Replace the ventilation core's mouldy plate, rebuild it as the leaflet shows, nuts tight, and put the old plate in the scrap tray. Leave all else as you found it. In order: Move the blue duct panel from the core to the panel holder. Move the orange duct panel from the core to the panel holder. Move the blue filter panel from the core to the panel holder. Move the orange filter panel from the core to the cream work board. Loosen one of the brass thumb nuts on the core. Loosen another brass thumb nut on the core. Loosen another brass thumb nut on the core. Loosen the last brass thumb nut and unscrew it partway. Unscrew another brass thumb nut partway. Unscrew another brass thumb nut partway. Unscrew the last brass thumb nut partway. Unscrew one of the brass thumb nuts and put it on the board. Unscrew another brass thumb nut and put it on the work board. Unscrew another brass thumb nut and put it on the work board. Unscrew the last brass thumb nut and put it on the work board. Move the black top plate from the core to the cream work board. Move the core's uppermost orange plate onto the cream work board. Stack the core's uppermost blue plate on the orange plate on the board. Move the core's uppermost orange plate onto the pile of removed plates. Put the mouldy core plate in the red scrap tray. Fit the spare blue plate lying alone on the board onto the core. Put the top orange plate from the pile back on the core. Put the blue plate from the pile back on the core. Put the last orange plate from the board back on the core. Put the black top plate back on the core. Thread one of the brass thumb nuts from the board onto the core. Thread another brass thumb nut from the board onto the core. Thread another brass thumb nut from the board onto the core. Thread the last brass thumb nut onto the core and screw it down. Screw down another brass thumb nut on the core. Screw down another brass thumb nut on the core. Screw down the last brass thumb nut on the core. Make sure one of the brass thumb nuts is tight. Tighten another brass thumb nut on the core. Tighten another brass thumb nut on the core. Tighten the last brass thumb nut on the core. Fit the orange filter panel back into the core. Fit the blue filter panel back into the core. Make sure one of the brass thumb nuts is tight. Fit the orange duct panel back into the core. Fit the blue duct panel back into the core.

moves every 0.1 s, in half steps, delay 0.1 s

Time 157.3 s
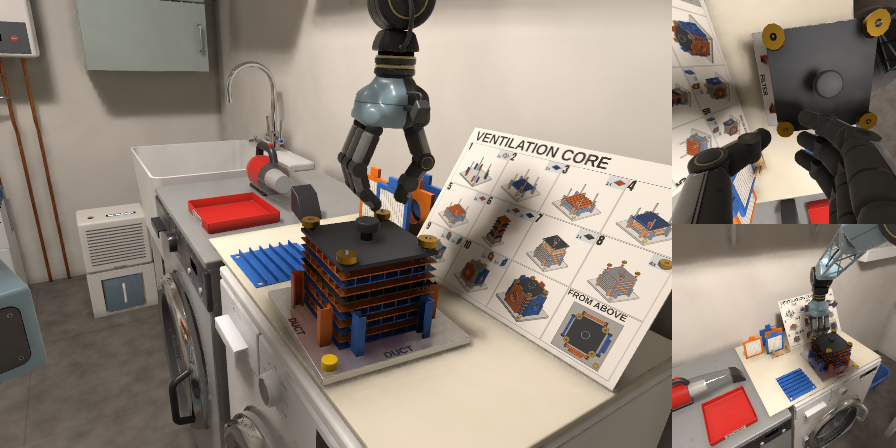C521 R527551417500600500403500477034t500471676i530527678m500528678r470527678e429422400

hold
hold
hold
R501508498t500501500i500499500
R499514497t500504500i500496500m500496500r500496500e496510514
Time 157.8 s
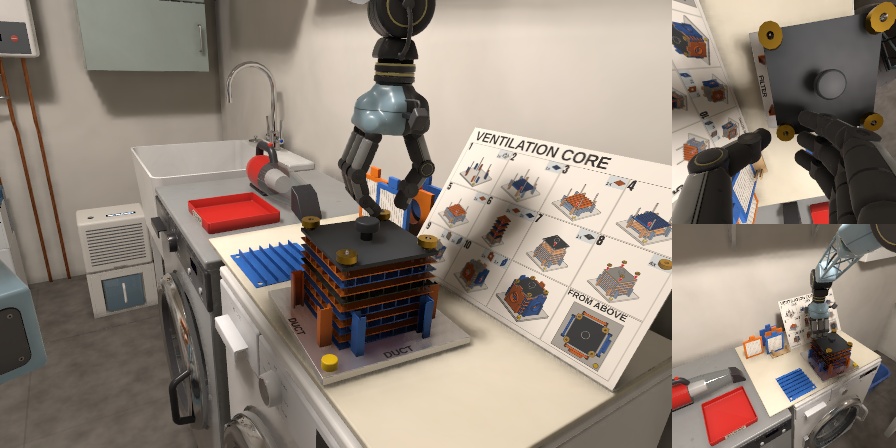C521 R527553417500600500402500478034t500471676i530527678m500528678r470527678e429424402

R498516499t500505500i500495500m500493500r500493500e495512516
R498514499t500505500i500495500m500490500r500496500e498508511
R501508498t500505500i500495500m500496500r500495500
R503504499501498498500t500505500i500495500m500501500r500496500
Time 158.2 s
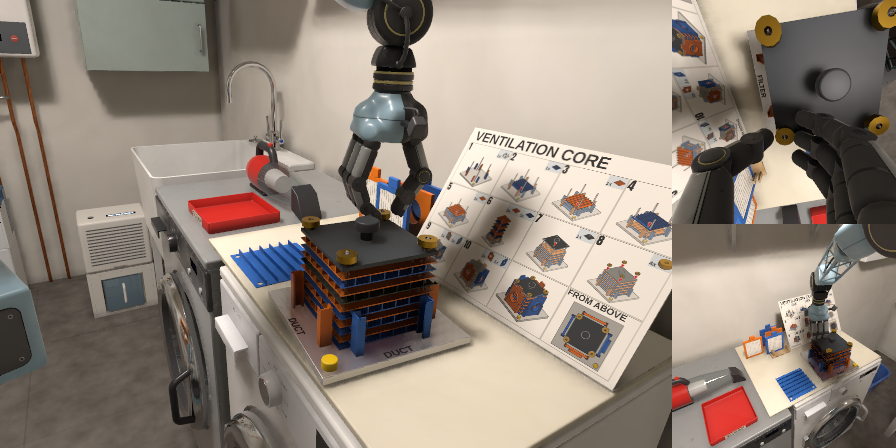C521 R527556417500600500402500478025t500475676i530523678m500523678r470522678e429426405

R502502501501480498500t500501500i500500499m500498499r500501500
R500502500500458500500t500504498i500499499m500494498r500499499
R500500500500432500500t500508497i500497499m500491498r500497499
R500500500500414500500t500511496i500496499m500490498r500495499
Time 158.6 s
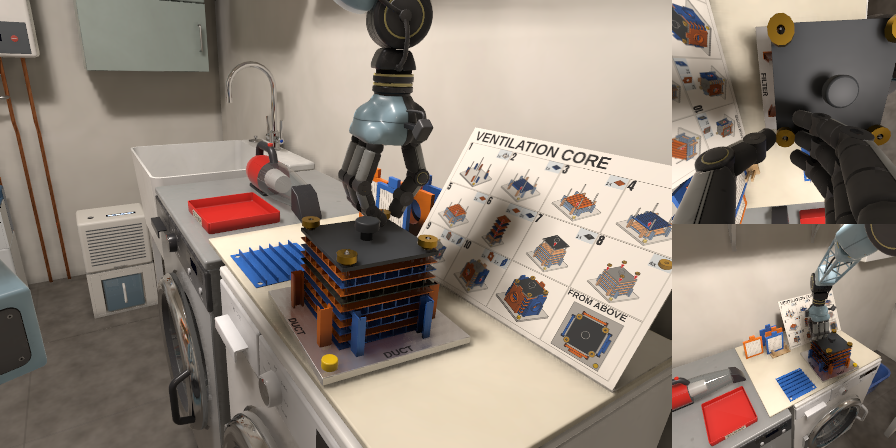C521 R527557417500600500407500464023t500477676i530520677m500524678r470521678e430425403

R499498502500406500500t500510496m500490497r500496499
R496500502500404500500t500511496i500497499m500489497r500497499
R495500501501404498500
R497500498500404500500
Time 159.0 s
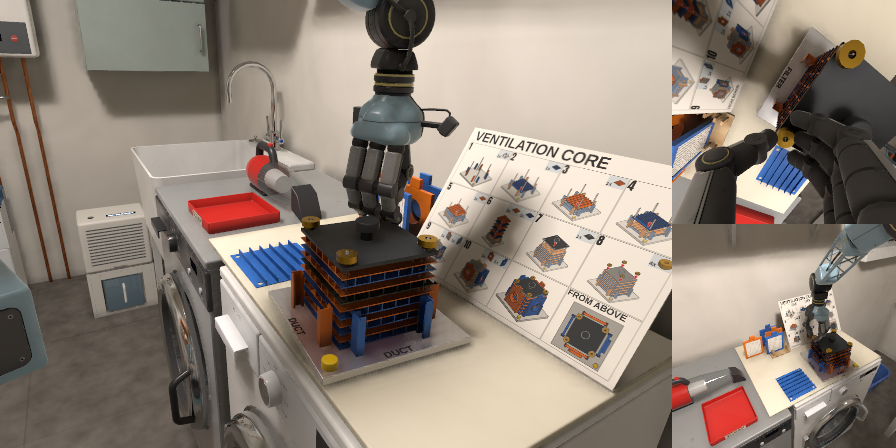C521 R527557417500600500450500414020t500480675i530516676m500523679r470516676e435420395

R498500499500404500500t500509497m500488497r500499500
R497500498500404500500i500499500
R497500498500404500500
R498500496500404500500
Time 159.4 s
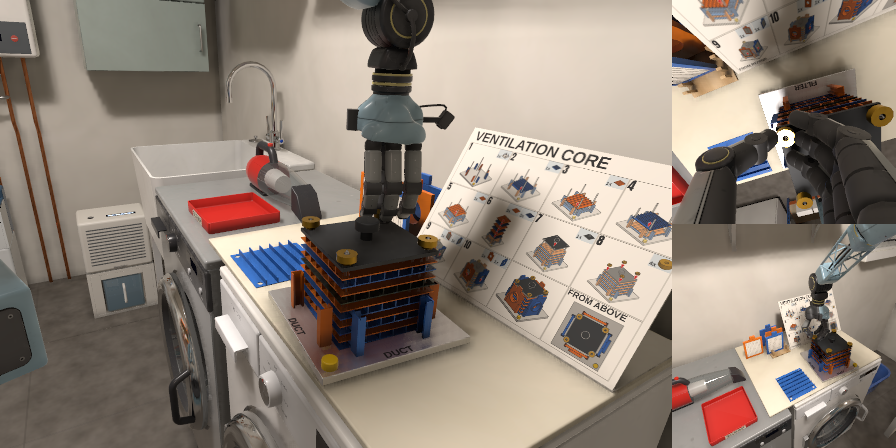C521 R526556417500600500519500402020t500480675i530515676m500524679r470515676e439417387

R499502497500404500500
R499502497500404500500
R500500496500404500500
R500502496500404500500
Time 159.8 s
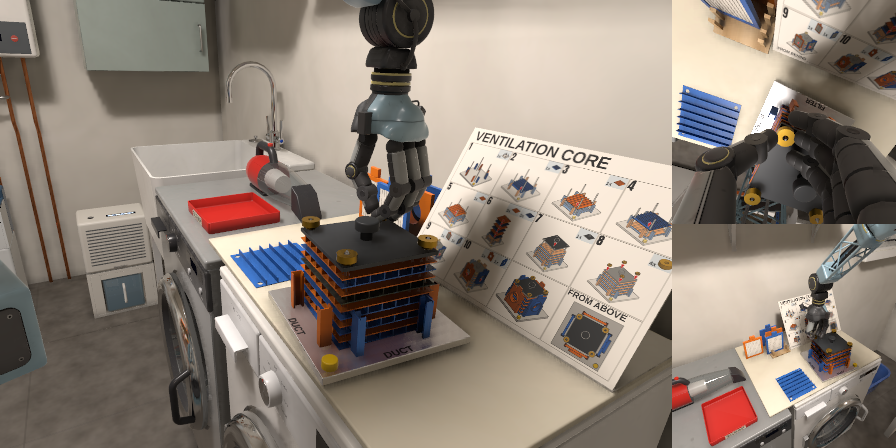C521 R526556417500600500578500438020t500480675i530514676m500524679r470515676e443415380

R500502496500404500500
R500500496500406500500
R500500496500406500500
R502502497501404498500i500499500m500486495r500499500
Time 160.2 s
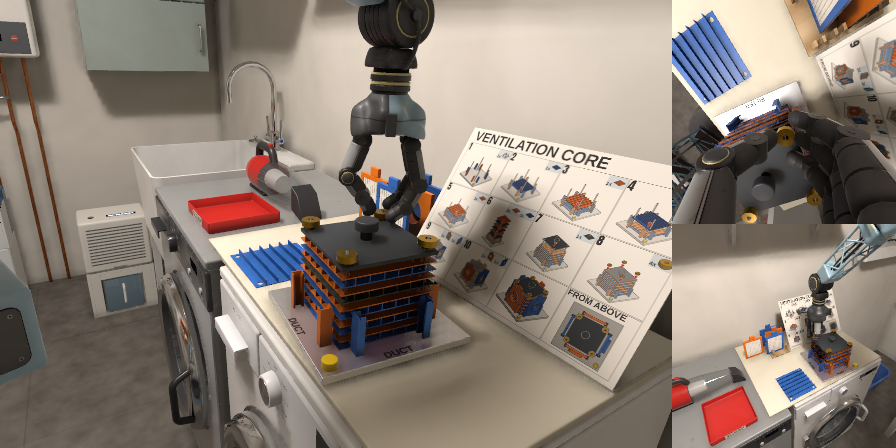C521 R526556417500600500600500504020t500480675i530514676m500524679r470515676e447414374

R502502497501404498500
R502500497500404500500
R504502498498404499500
R504502498500404500500
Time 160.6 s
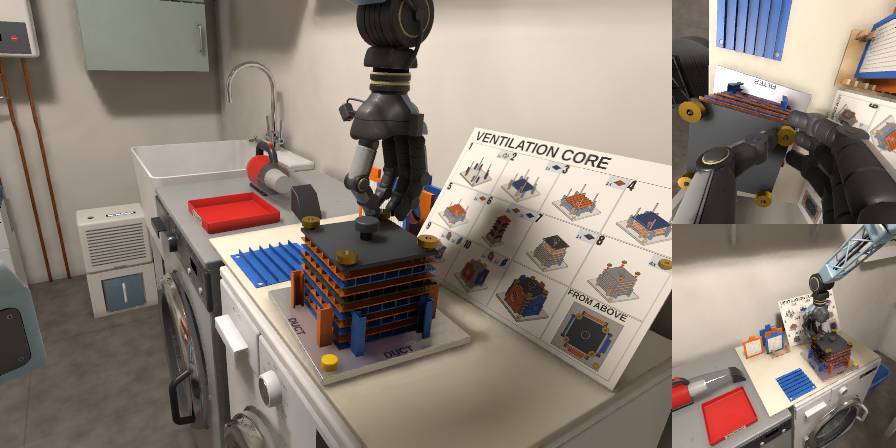C521 R526556417500600500573500569020t500480675i530513676m500524679r470514676e451413368

R504500498500404500500
R504502498500404500500
R504502498500404500500
R503502499500406500500
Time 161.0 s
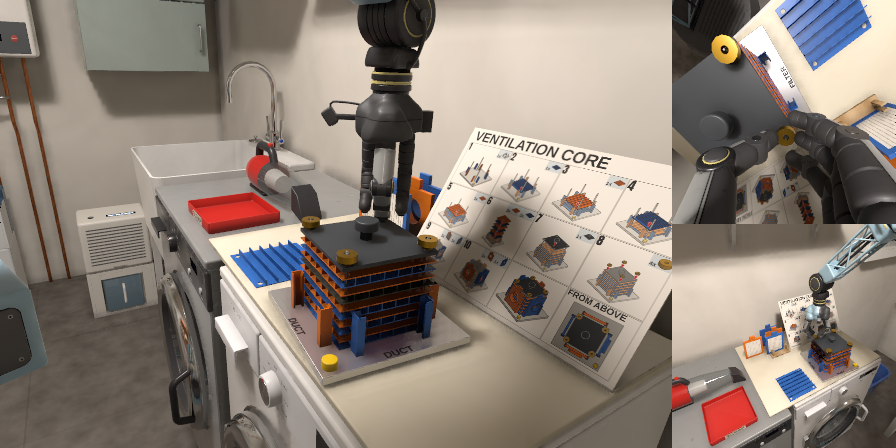C521 R526556416500600500510500600020t500481674i530513676m500524679r470514676e455413362

R503500499500406500500
R503500499500404500500
R502502501500404500500
R502502501500404500500t500507498m500484495
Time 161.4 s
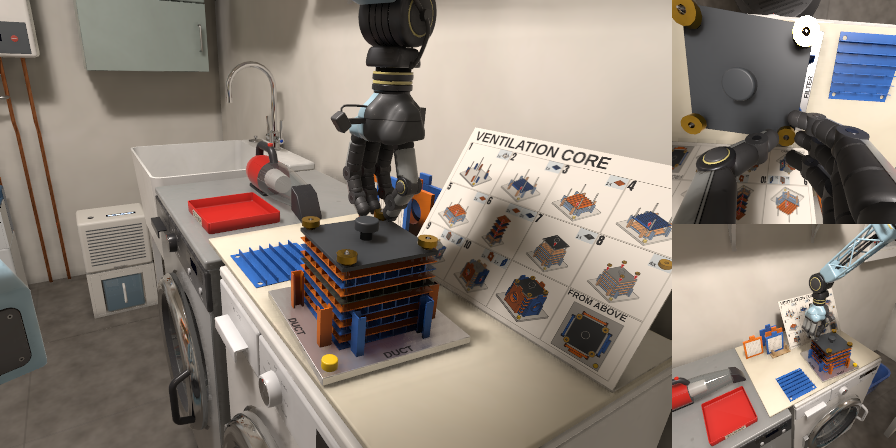C521 R527556416500600500443500582020t500481674i530513676m500525679r470514676e459414357

R502500501500404500500
R502500501500404500500
R502502501500404500500
R502502501500406500500
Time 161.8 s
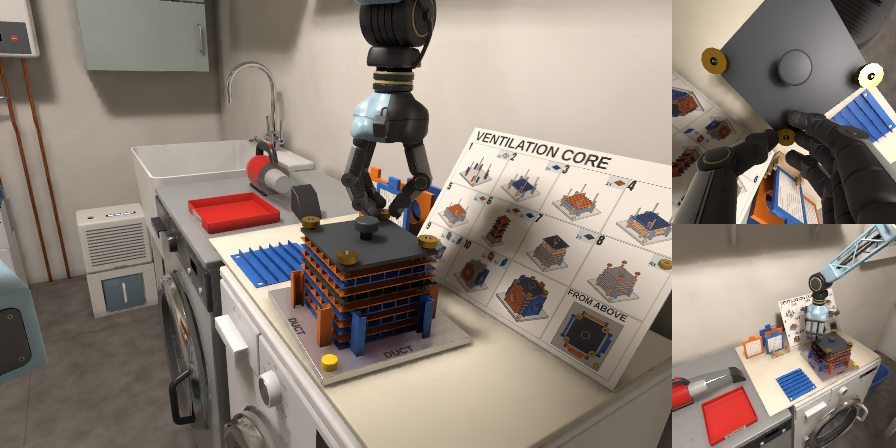C521 R527556417500600500403500524020t500481675i530513676m500524679r470514676e464415351

R500502500500406500500
R500502500500404500500
R500502500500404500500
R500502500500416500500
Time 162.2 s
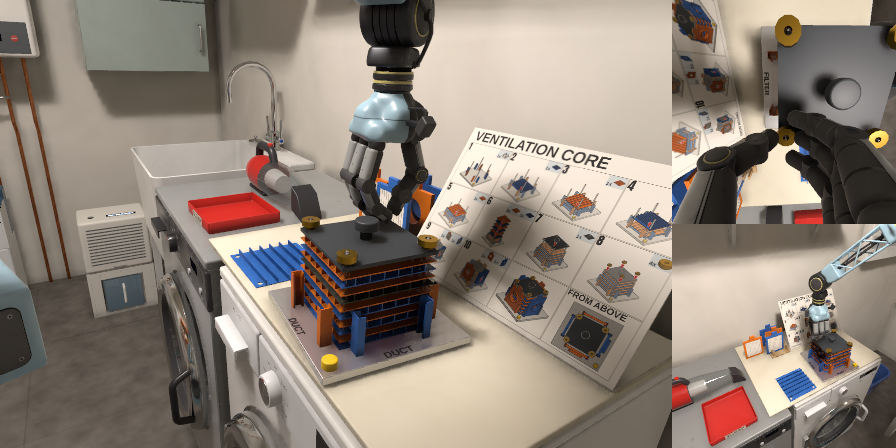C521 R527556417501600500411501455020t500481675i530513676m500524679r470514676e469417345

R501502498500452500500
R501502498
hold
hold
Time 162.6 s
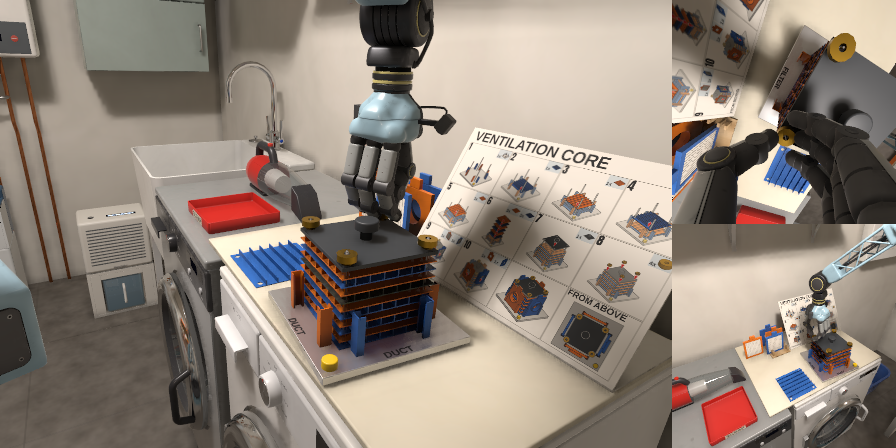C521 R527556418501600500435501424020t500481675i530513676m500524679r470514676e472418341

R501500498t500505499m500489497
R501498498t500501500m500497499e508504493
R501492498t500499500m500501500
R501486498499504502500i500501500r500501500
R500486500499522502500t500499500i500502500m500501500r500502500
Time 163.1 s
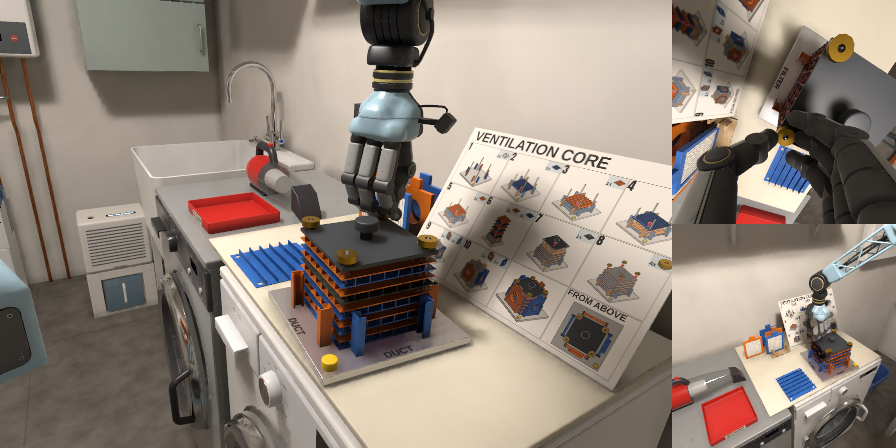C521 R527555417501600500435501424021t500480675i530513676m500525680r470514676e473418340

R500490500500542500500t500496500i500506501m500502500r500506501
R500494500500566500500t500492500i500511501m500504499r500510501
R498496499500586500500t500492501i500511502r500511502
R500498500500594500500t500494501i500508501m500502499r500508501
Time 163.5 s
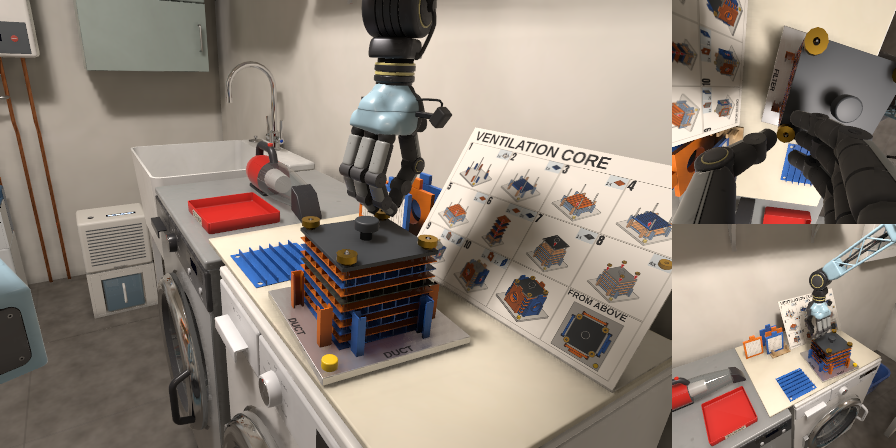C521 R527553417500600500415500447026t500477675i530519677m500526679r470519677e470417342

R501500498500596500500t500496501i500505501
R501500498500596500500r500502500
R499500497500594500500m500499500
R499500497500594500500t500499500r500501500
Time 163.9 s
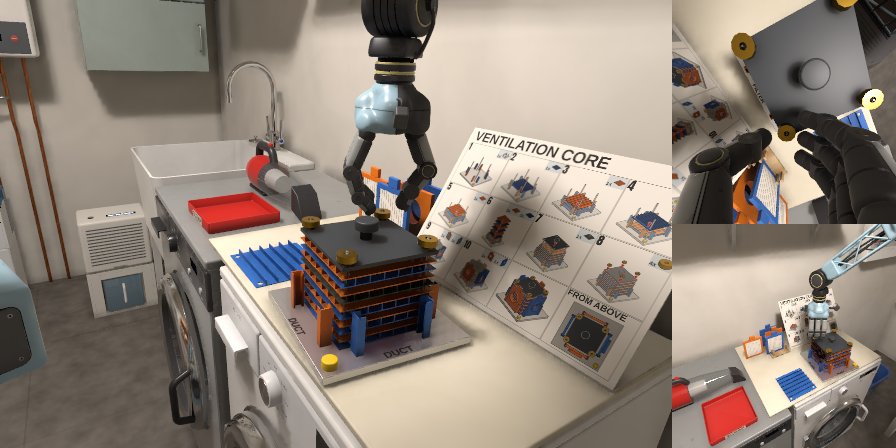C521 R527553417500600500401500515034t500471676i530527678m500528678r470527678e464414348

R499498497500596500500
R498498499500596500500
R497500501500594500500
R497502501500592500500
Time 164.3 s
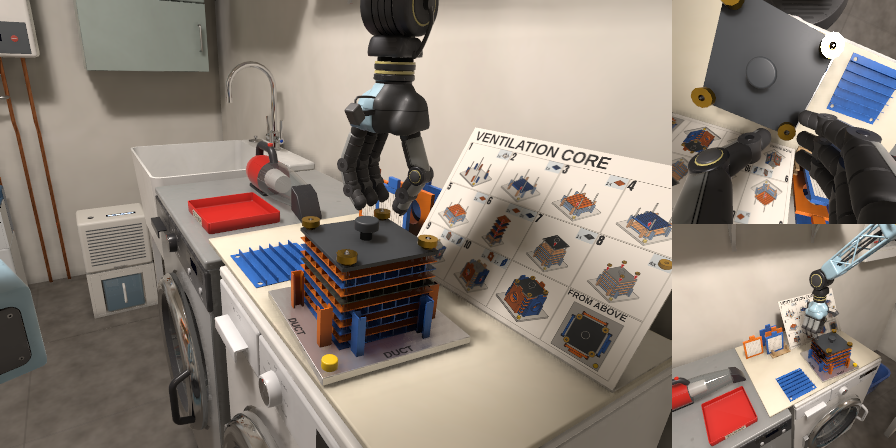C521 R527553416500600500435500576034t500470676i530527678m500527678r470527678e459413354

R498500499500592500500
R497500498500592500500
R497500498500590500500
R497500501500590500500
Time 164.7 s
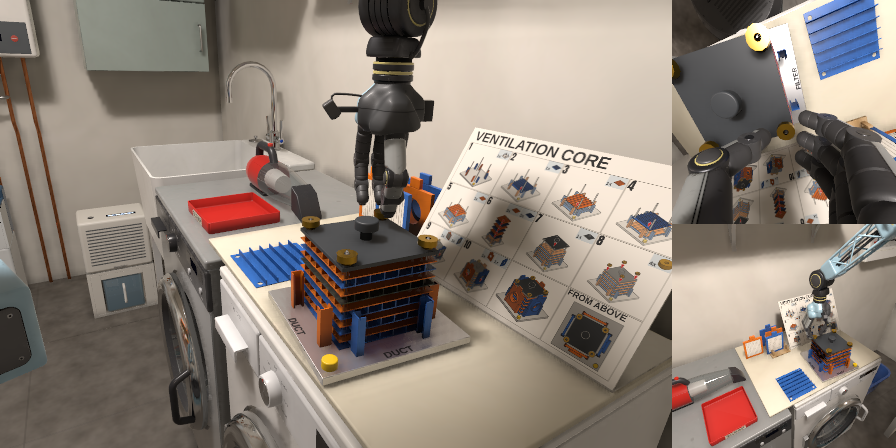C521 R526553416501600500499500600034t500470676i530527678m500527678r470528678e455412359

R499498502500590500500
R499498502502590501500
R499500502502590501500
R498500499500590500500
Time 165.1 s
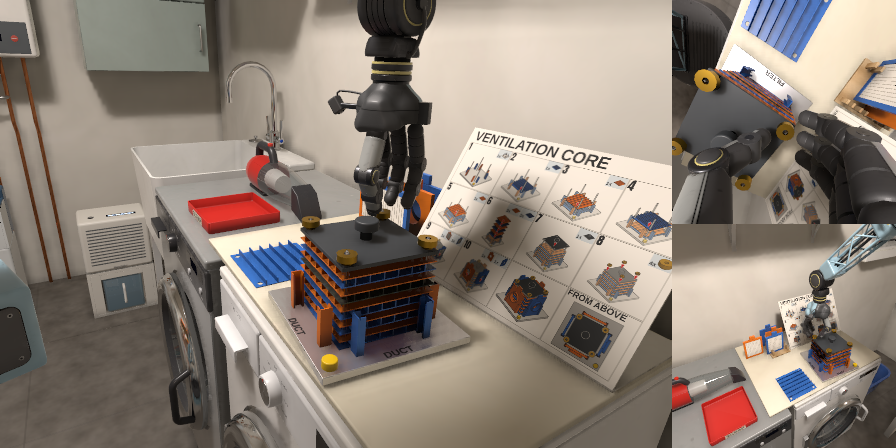C521 R526553417500600500562500579034t500470676i530527678m500527678r470528678e452412364

R499500502500590500500
R499500502500590500500
R499500502500592500500
R499500502500592500500
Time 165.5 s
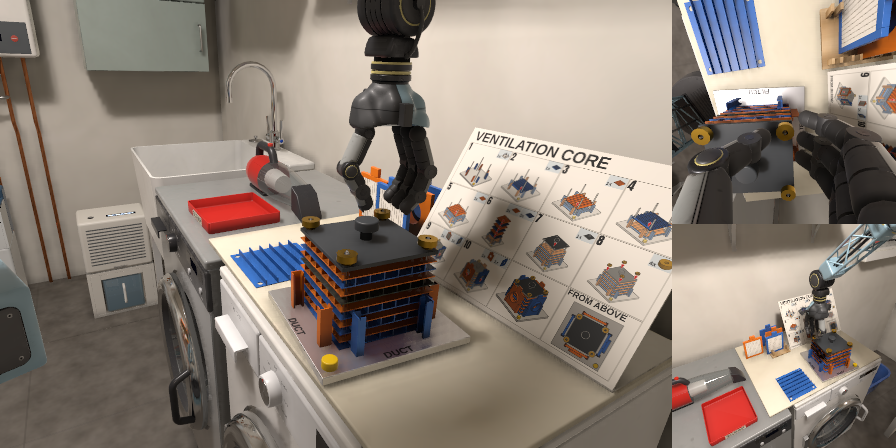C521 R526553417500600500597500523034t500470676i530527678m500527678r470528678e448412369

R499500502500590500500
R502500501500592500500
R502500501500594500500
R502500501500594500500
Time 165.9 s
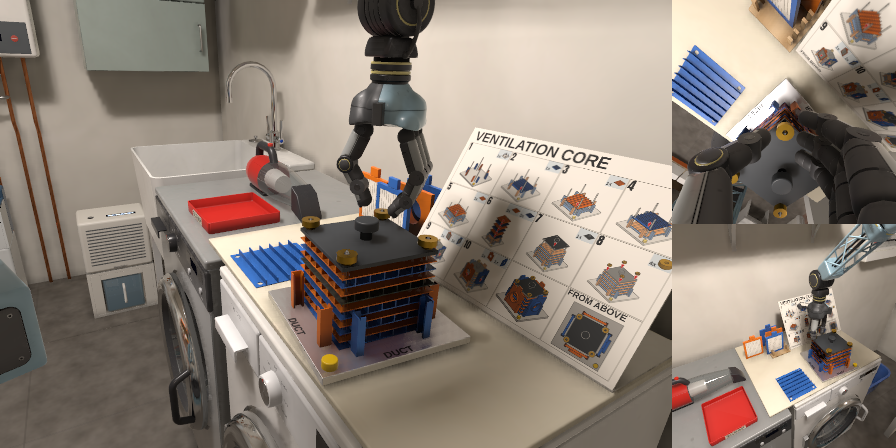C521 R526553417500600500590500456034t500470676i530527678m500527678r470528678e444412374

R500500500500594500500
R502500501500596500500
R502500501500596500500
R502500501500594500500
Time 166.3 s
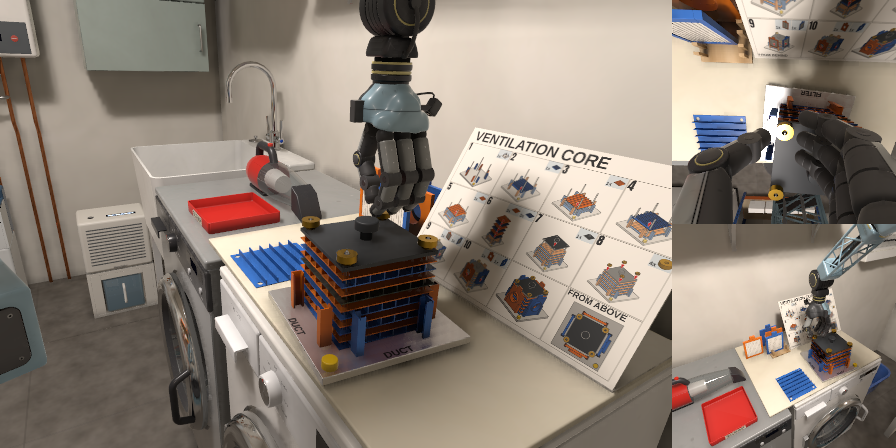C521 R526553417500600500539500408034t500470676i530527678m500527678r470528678e441414380

R500502500500594500500
R500500500500594500500
R501500498500594500500
R503500499500594500500
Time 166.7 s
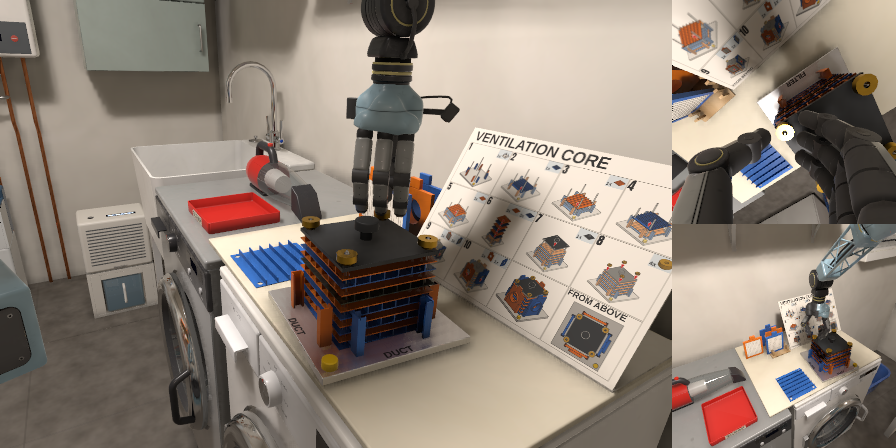C521 R526553417500600500469500405034t500470676i530527678m500527678r470528678e437416387

R503502499500594500500
R501500498500584500500
R499500497500566500500
R501500498500556500500
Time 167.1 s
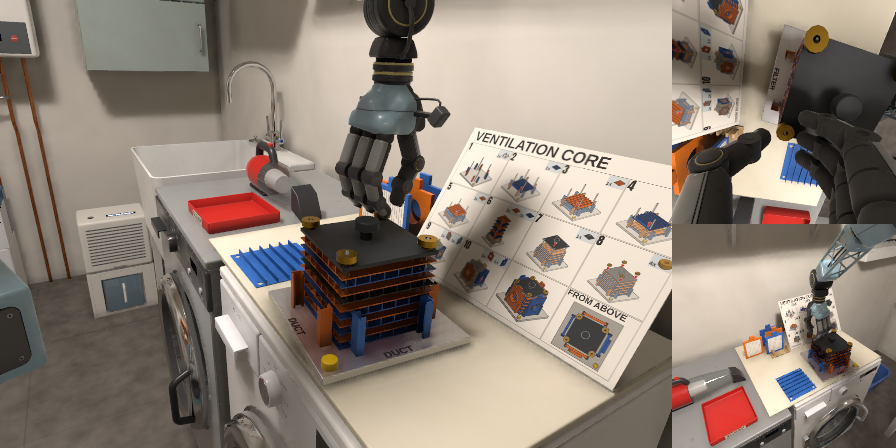C521 R527553417501600500416501445034t500470676i530527678m500527678r470528678e433419395

R500502500499550502500e483522537
R500502500499530502500e485520533
R500500500500510500500
hold
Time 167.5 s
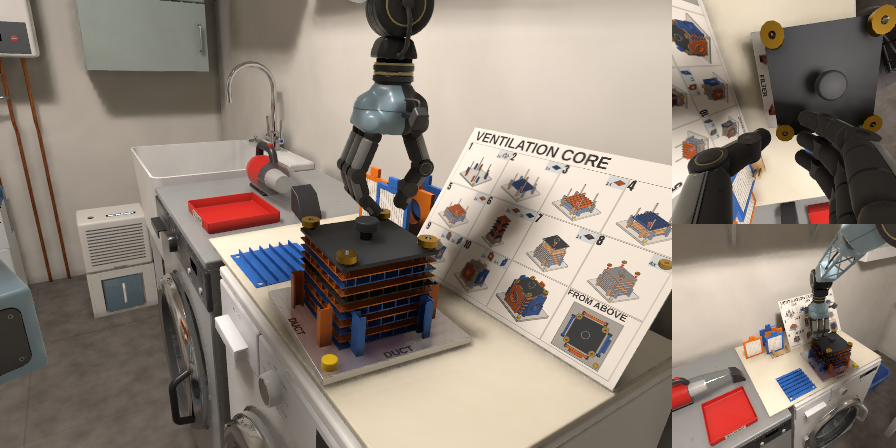C521 R527553417500600500403500477034t500470676i530527678m500527678r470528678e429423401

hold
R500506500t500502500i500498500m500498500r500499500e498508511
R500512500t500506500i500495500m500495500r500495500e499514518
R500516500m500495500r500492500e501512514
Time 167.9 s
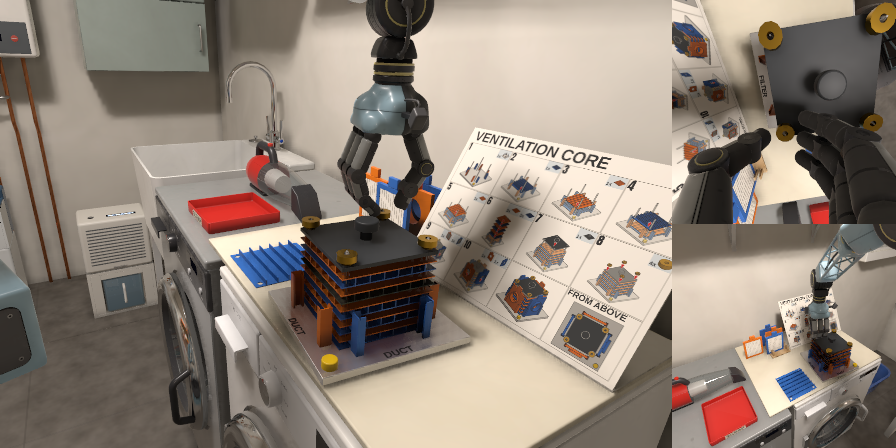C521 R527553417500600500403500478033t500470676i530527678m500527678r470528678e429423402

R501514498t500506500i500495500m500495500r500495500
R501510498t500506500i500495500m500499500r500495500
R500506500500496500500i500495500r500496500
R500504500500480500500t500504498i500499499m500496498r500498499
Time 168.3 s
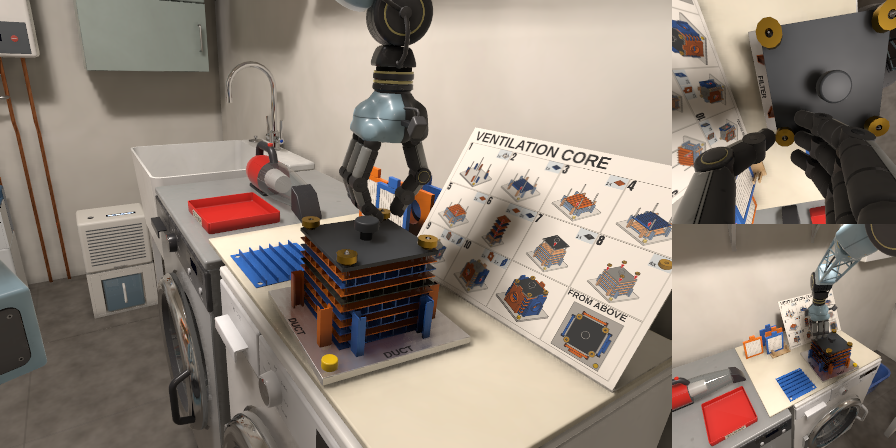C521 R527556417500600500403500478024t500477676i530521678m500524679r470521678e429425404

R499502502500458500500t500507497i500498499m500492498r500497499
R499502502500432500500t500511495i500497498m500490497r500496498
R498500503500412500500
R496500502500404500500t500511496i500497499r500497499
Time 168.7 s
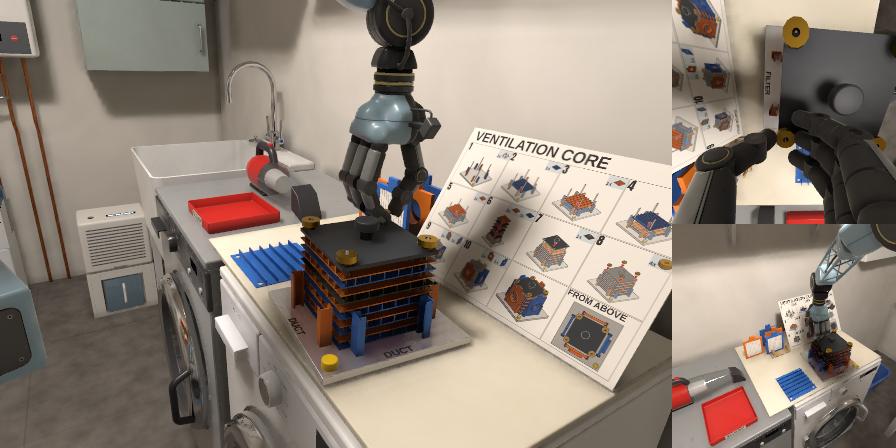C521 R527556417500600500413500450021t500479675i530518677m500524678r470517677e432423400

R496500500500404500500m500490498
R496500500500404500500
R497500498500402500500m500490497
R497500498500402500500
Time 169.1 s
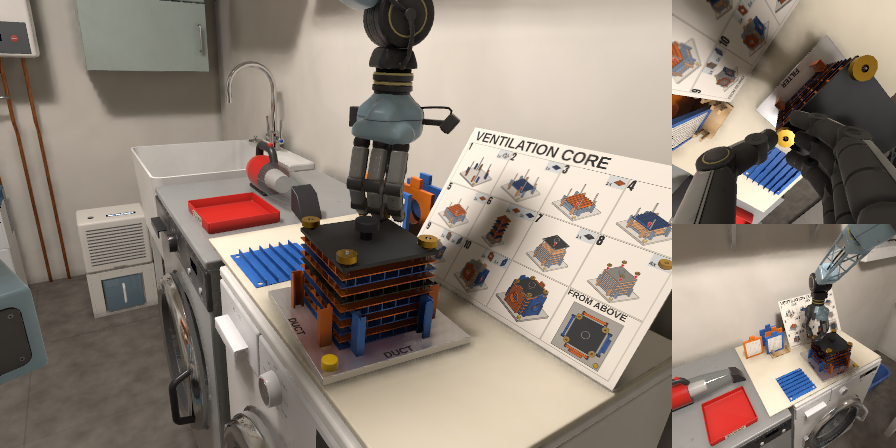C521 R527556417500600500466500406020t500480675i530515676m500524679r470514676e436419392

R497500498500404500500i500499500
R497500498500404500500m500490497
R498500496500404500500
R498500496500404500500t500509497m500489497
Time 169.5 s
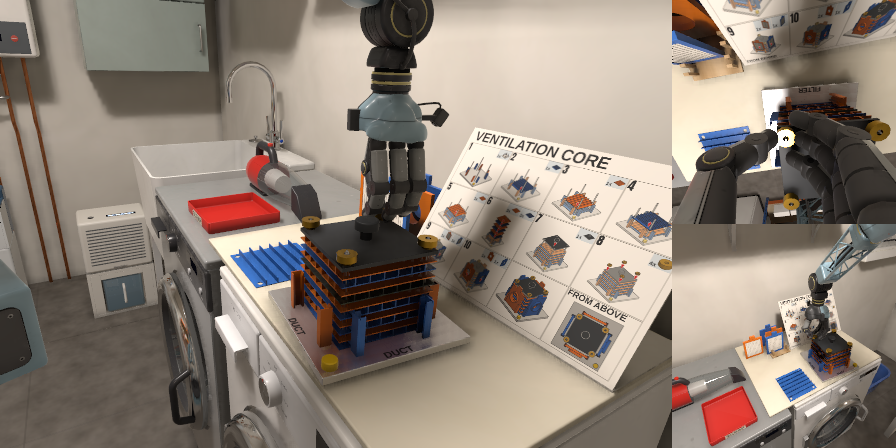C521 R526556418500600500536500407020t500480675i530515676m500524679r470514676e440416385

R499500495500402500500
R499500495500402500500
R499500495500404500500
R500500496500404500500
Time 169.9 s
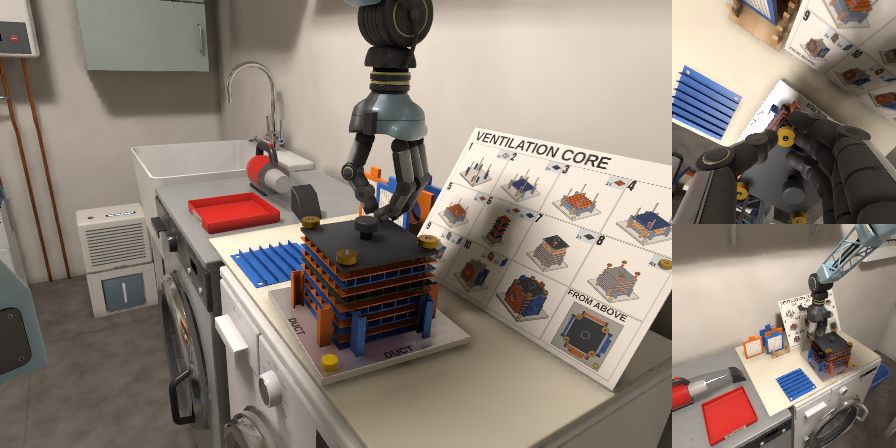C521 R526556417500600500589500454020t500480675i530514676m500524679r470514676e444414378

R501500494500404500500
R501500494500404500500
R503502495500404500500
R502502497500402500500
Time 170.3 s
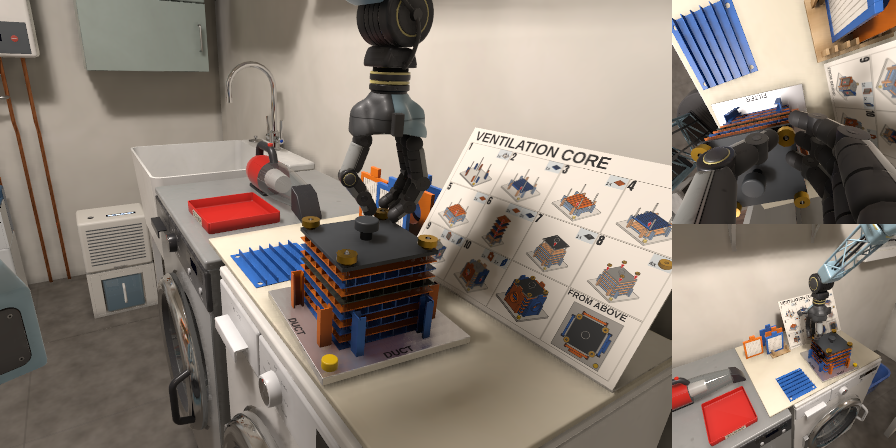C521 R526556417500600500597500523020t500481675i530514676m500524679r470514676e448413372

R502500497500402500500
R504500498500404500500
R504502498500404500500m500487496r500499500
R504502498500404500500
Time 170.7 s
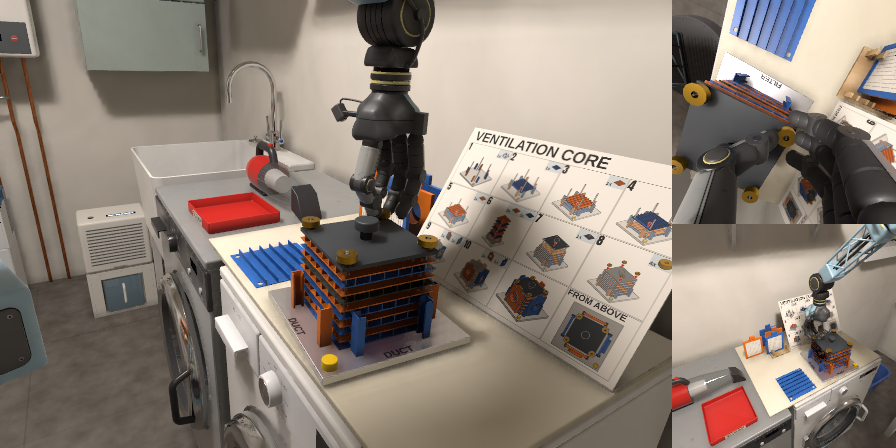C521 R526556416500600500558500581020t500481675i530514676m500524679r470514676e452413366

R504502498500404500500
R503502499501404498500
R504502500501404498500
R504502500500404500500
